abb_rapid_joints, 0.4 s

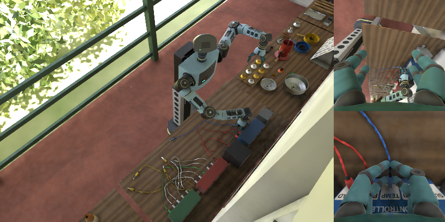R joints 62 3 -79 58 61 -82 -36, 512 6 844, 0 0 -100, 0 100 0, 0, tips 19 -5 133, 19 9 132, -19 13 131, -19 -10 131. L joints 86 112 -67 122 116 -99 -155, 298 410 1136, 4 -27 -96, 98 17 -1, 88, tips 19 52 131, 19 -52 131, -19 -52 131, -19 52 131. Torso joints 759. Base. Camera 774 -1025 2594, -40 35 -85, 72 70 -5
T_ROB_R: MoveAbsJ [61.7,3.0,-79.3,57.6,61.3,-82.1,-35.9], vmax, fine, tool0;
T_ROB_R: g_MoveTo 0.0;
T_ROB_R: Set_thumb [19.0,-5.5,132.7];
T_ROB_R: Set_index [18.6,9.3,132.4];
T_ROB_R: Set_middle [-18.6,12.9,131.1];
T_ROB_R: Set_ring [-18.6,-9.7,131.0];
T_ROB_L: MoveAbsJ [85.6,111.6,-66.9,121.8,116.3,-99.1,-154.7], vmax, fine, tool0;
T_ROB_L: g_MoveTo 88.0;
T_ROB_L: Set_thumb [19.0,52.1,131.5];
T_ROB_L: Set_index [18.6,-52.1,131.2];
T_ROB_L: Set_middle [-18.6,-52.0,131.0];
T_ROB_L: Set_ring [-18.6,52.4,131.4];
Set_torso [758.7];
Set_base [0.0,0.0,0.0];

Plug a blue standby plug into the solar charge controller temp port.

T_ROB_R: MoveAbsJ [62.0,2.2,-79.2,55.7,61.5,-81.9,-37.0], vmax, fine, tool0;
T_ROB_R: Set_thumb [19.0,20.4,116.4];
T_ROB_R: Set_index [18.6,-26.0,108.1];
T_ROB_R: Set_middle [-18.6,-20.4,110.8];
T_ROB_R: Set_ring [-18.6,23.4,109.7];
T_ROB_L: g_MoveTo 88.4;
T_ROB_L: Set_thumb [18.9,52.6,131.7];
T_ROB_L: Set_index [18.6,-52.0,131.9];
T_ROB_L: Set_middle [-18.6,-51.7,131.3];
T_ROB_L: Set_ring [-18.6,53.2,131.3];
Set_base [0.0,0.1,0.0];
